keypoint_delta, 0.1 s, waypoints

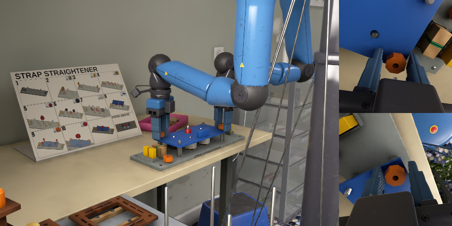R 190 350 1243, 0 100 0, 51 0 -86, 39. L -28 349 1146, 0 100 0, -51 0 -86, 39. Base. Camera 404, 0 24 97, 100 0 0

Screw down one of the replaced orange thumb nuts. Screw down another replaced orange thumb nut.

R499499501482501483519501517 L499500499524499493478499509 B501500500
